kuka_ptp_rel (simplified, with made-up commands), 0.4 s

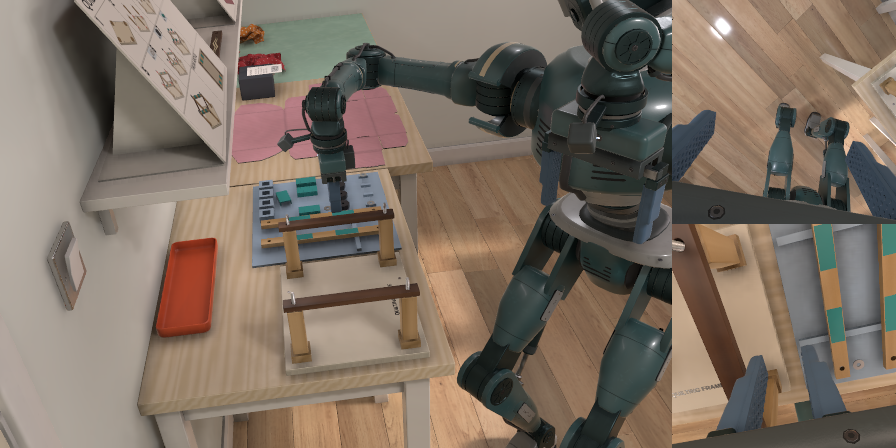R joints 87 78 -79 115 93 -98 72, 383 -364 146, 0 0 -100, -57 -82 0, 30. L joints 145 33 -120 79 -48 103 -141, 449 214 398, 0 0 -100, 0 -100 0, 110. Torso joints 337. Base. Camera 1086 547 840, -51 -66 -55, -76 65 -8

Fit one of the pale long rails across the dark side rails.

R: PTP_REL {A1 -6.05, A2 10.85, A3 -3.12, A4 2.70, A5 -3.57, A6 8.53, A7 -8.26}
